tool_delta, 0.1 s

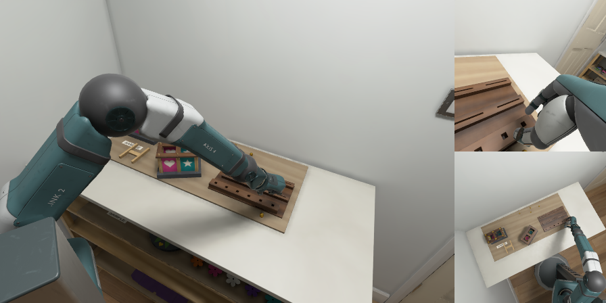R 164 624 579, -4 94 33, 100 1 10, 16, tips 15 25 125, 16 68 126, 6 43 74. Base. Camera 724, 3 62 79, 100 -4 0

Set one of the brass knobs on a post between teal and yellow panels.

R495499503500500500501t500500500i500500500m500500499
